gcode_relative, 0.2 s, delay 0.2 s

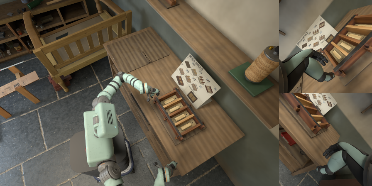R 475 -271 143, -1 1 -100, 94 34 0, 36, tips 13 15 105, 17 63 105, 4 64 106. L 507 255 210, 1 0 -100, -97 -24 -1, 34, tips 13 -16 104, 18 -62 105, 3 -62 105. Base. Camera 238 -344 1388, 11 48 -87, 97 -23 0

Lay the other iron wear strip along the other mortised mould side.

M2
